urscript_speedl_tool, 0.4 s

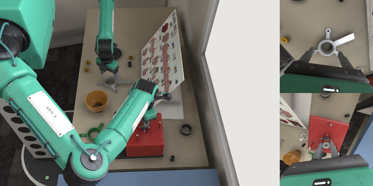R 22 956 583, -1 100 0, 42 0 -91, 25. L -163 1083 943, 0 100 -1, 83 0 -55, 86. Base. Camera 1887, 0 79 61, 100 0 0

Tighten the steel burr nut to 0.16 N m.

speedl(in_tool([0.001, 0.000, 0.000, -0.01, -0.01, 2.00]), a=5) # right
rq_move(236) # right
speedl(in_tool([0.001, -0.001, 0.000, 0.00, 0.00, 0.00]), a=5) # left
rq_move(56) # left
set_base([0.000, 0.000, 0.000])
